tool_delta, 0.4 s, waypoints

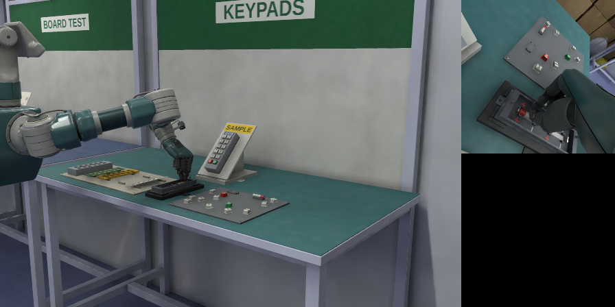R -168 430 1716, 0 100 0, 79 0 -61, 0, tips 14 39 124, 16 53 126, 6 43 71, -10 41 62, -21 40 56. Base. Camera 1300, 0 20 98, 100 0 0

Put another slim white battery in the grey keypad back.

R516584488501500454509t500491500i498511500m500500504r500500503l500500502 B500500500
